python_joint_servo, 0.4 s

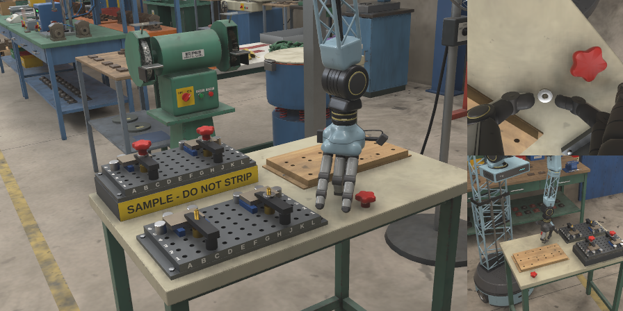R joints -18 71 -9 114 -56 -10 -37, 544 72 9, 0 0 -100, -30 96 0, 32, tips 0 -29 158, 30 124 157, 0 26 160, -30 125 157. Torso joints 840. Camera -29 1169 570, 60 -72 -35, -78 -63 -6
arm.servo_j([-0.306, 1.247, -0.160, 1.994, -0.984, -0.179, -0.639])
arm.gripper.move(0.032)
arm.move_thumb(0.000, -0.029, 0.158)
arm.move_index(0.030, 0.124, 0.157)
arm.move_middle(0.000, 0.026, 0.160)
arm.move_ring(-0.030, 0.125, 0.157)
torso.move(0.840)

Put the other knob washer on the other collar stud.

arm.servo_j([-0.314, 1.273, -0.165, 1.974, -0.979, -0.187, -0.644])
